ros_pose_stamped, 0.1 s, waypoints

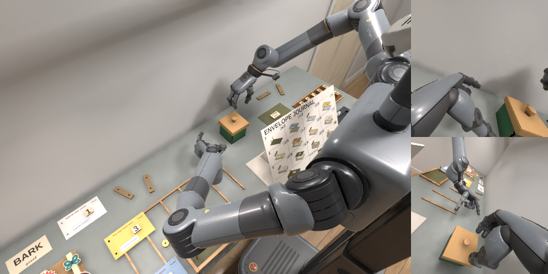R 541 -177 189, -1 3 -100, 38 93 2, 44, tips 16 16 124, 26 77 124, 6 77 125, -13 40 66. L 545 8 87, 18 -86 -48, -98 -20 0, 71, tips 17 13 122, 29 -105 124, 6 -44 75, -13 -40 67. Base. Camera 81 535 964, 44 -46 -77, -74 -67 -2
right_pose: {position: {x: 0.5407, y: -0.1769, z: 0.1888}, orientation: {x: -0.192, y: -0.981, z: -0.012, w: 0.006}}
right_gripper: {position: 0.0444}
right_thumb: {thumb_x: 0.0164, thumb_y: 0.0162, thumb_z: 0.1239}
right_index: {index_x: 0.0263, index_y: 0.0772, index_z: 0.1244}
right_middle: {middle_x: 0.0056, middle_y: 0.0770, middle_z: 0.1247}
right_ring: {ring_x: -0.0131, ring_y: 0.0402, ring_z: 0.0664}
left_pose: {position: {x: 0.5447, y: 0.0080, z: 0.0874}, orientation: {x: 0.667, y: -0.543, z: 0.395, w: 0.323}}
left_gripper: {position: 0.0706}
left_thumb: {thumb_x: 0.0170, thumb_y: 0.0126, thumb_z: 0.1220}
left_index: {index_x: 0.0290, index_y: -0.1049, index_z: 0.1235}
left_middle: {middle_x: 0.0056, middle_y: -0.0441, middle_z: 0.0746}
left_ring: {ring_x: -0.0131, ring_y: -0.0399, ring_z: 0.0666}
base: {forward: 0.0000, left: 0.0000, turn_left: 0.000}

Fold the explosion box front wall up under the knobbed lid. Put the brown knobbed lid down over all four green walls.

right_pose: {position: {x: 0.5372, y: -0.1916, z: 0.2099}, orientation: {x: -0.192, y: -0.981, z: -0.011, w: 0.009}}
right_gripper: {position: 0.0438}
right_thumb: {thumb_x: 0.0163, thumb_y: 0.0162, thumb_z: 0.1239}
right_index: {index_x: 0.0263, index_y: 0.0773, index_z: 0.1244}
right_middle: {middle_x: 0.0056, middle_y: 0.0771, middle_z: 0.1247}
right_ring: {ring_x: -0.0134, ring_y: 0.0408, ring_z: 0.0660}
left_pose: {position: {x: 0.5447, y: 0.0080, z: 0.0874}, orientation: {x: 0.671, y: -0.537, z: 0.398, w: 0.321}}
left_thumb: {thumb_x: 0.0171, thumb_y: 0.0126, thumb_z: 0.1223}
left_index: {index_x: 0.0290, index_y: -0.1047, index_z: 0.1236}
left_middle: {middle_x: 0.0056, middle_y: -0.0440, middle_z: 0.0751}
left_ring: {ring_x: -0.0128, ring_y: -0.0406, ring_z: 0.0674}
